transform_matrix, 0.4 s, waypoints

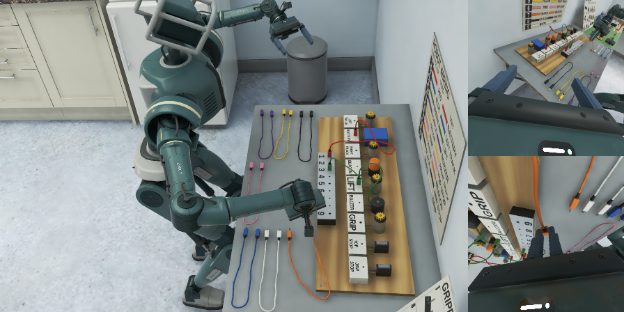R 434 -335 89, 2 47 -88, -92 -34 -21, 12. L 391 377 225, 53 -76 -39, -82 -57 1, 110. Base. Camera 474 -1379 1293, -16 72 -67, 99 12 -11
right matrix: 0.395 -0.918 0.024 0.434 -0.814 -0.338 0.473 -0.335 -0.426 -0.206 -0.881 0.089; gripper: 0.012
left matrix: 0.228 -0.820 0.525 0.391 -0.318 -0.572 -0.756 0.377 0.920 0.005 -0.391 0.225; gripper: 0.110
base: 0.000 0.000 0.000

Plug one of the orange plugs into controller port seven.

right matrix: 0.674 -0.712 0.200 0.456 -0.739 -0.646 0.192 -0.297 -0.008 -0.277 -0.961 0.139; gripper: 0.000
left matrix: 0.227 -0.816 0.532 0.391 -0.304 -0.579 -0.757 0.377 0.925 0.010 -0.380 0.224
